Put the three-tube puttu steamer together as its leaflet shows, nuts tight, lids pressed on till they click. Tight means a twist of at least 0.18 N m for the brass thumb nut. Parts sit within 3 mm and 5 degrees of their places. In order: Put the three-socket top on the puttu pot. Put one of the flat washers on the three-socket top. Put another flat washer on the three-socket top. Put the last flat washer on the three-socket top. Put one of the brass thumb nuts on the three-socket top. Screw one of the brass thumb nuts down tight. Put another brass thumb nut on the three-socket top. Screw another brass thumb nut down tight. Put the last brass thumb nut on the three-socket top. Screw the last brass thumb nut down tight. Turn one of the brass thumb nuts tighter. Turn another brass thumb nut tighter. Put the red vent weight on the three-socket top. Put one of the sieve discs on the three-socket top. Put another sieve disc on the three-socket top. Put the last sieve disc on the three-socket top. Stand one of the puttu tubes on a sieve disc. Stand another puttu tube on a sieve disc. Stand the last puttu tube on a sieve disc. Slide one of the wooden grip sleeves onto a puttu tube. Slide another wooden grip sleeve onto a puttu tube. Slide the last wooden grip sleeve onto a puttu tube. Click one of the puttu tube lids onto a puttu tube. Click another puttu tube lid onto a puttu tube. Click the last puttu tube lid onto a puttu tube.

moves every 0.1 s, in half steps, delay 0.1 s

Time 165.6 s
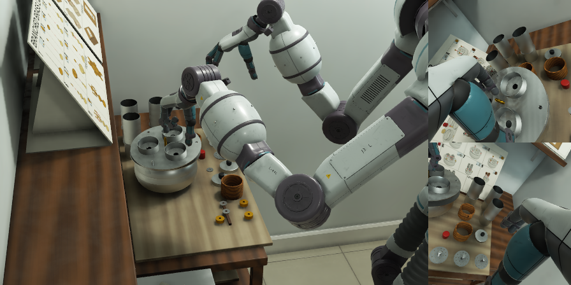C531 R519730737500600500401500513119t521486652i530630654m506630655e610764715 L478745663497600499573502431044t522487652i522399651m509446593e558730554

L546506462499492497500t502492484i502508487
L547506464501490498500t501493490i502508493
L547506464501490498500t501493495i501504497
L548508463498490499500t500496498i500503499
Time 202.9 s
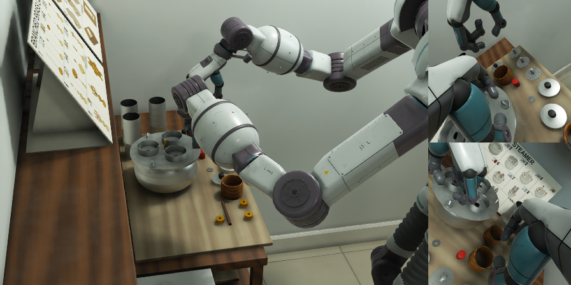C531 R495747714497600508408500460017t524532633i526585635m508554593e613741763 L490753666499600500517500402018t524468633i525415635m509445593e556727552

R508506449505464504500 L521482391501478498500
R510508450505462504500 L522488389501480498500
R509508451505462504500 L523488392501480498500
R509508451503462503500 L523488392498480499500
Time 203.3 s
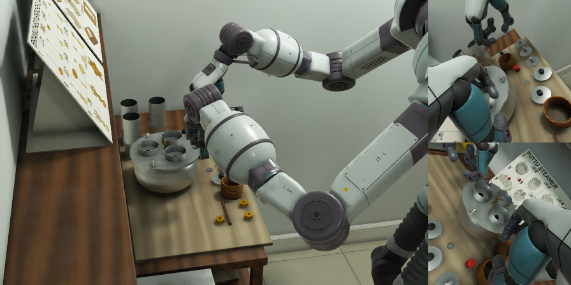C531 R497748704491599511422500438017t524532633i526585635m508554593e611740762 L494750644499600501532501405018t524468633i525415635m509445593e566726532

R509508451503462503500 L521488391498478499500e555478404
R509510451503462503500 L521488391500478500500
R508510453505464504500 L521488391501478498500
R507520455503464503500 L524490390499480497500
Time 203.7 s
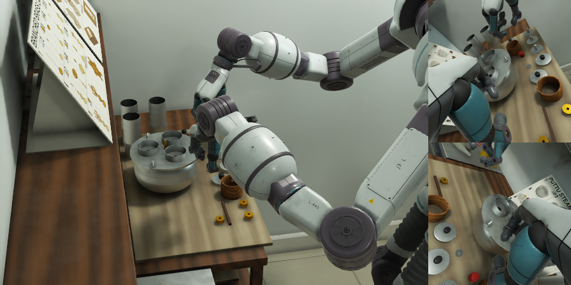C531 R498750694486598511441500419017t524532633i525585635m508554593e609739761 L499748622499600501546501411018t524468633i525415635m509445593e578722513

R507526461502462505500 L521488391499480497500
R505536469502462505500 L521488391500478500500
R505542480502462505500 L521488395500478500500
R504548491501464507500 L520488404498482499500
